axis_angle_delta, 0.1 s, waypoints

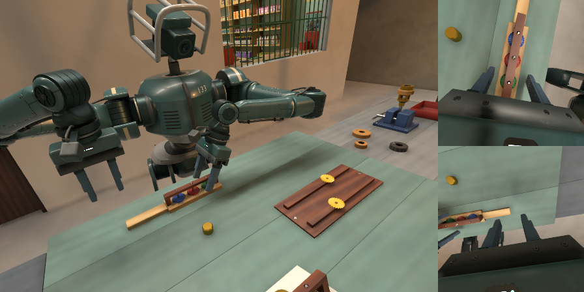R 399 -278 146, 0 0 -100, 17 -98 0, 42. L 340 -50 37, 6 -45 -89, -99 -12 0, 68. Base. Camera 833 -189 415, -82 33 -47, 42 90 -10

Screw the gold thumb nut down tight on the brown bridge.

right position: 3.5 7.7 -1.5; rotation: 0.00 -0.04 1.00 10.0
left position: -0.6 2.4 -0.8; rotation: -0.99 -0.11 0.01 19.0
base: 0.0 0.0 0.0
